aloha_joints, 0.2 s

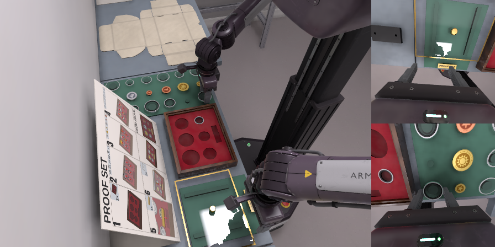R joints -34 12 -15 109 -5 -72 32, 241 -169 33, 0 0 -100, -15 -99 0, 51. L joints 74 66 -123 110 -45 -21 118, 314 308 99, 0 -1 -100, -15 -99 1, 81. Torso joints 942. Base. Camera 562 462 822, -21 -55 -81, -93 37 -1
[1.285, 1.156, -2.151, 1.914, -0.781, -0.363, 2.062, 0.74, -0.597, 0.216, -0.263, 1.898, -0.081, -1.264, 0.562, 0.46, 0.942, 0.000, 0.000, 0.000]

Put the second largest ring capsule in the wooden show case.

[1.285, 1.156, -2.151, 1.914, -0.781, -0.363, 2.062, 0.74, -0.609, 0.214, -0.260, 1.960, -0.082, -1.314, 0.562, 0.38, 0.942, 0.000, 0.000, 0.000]
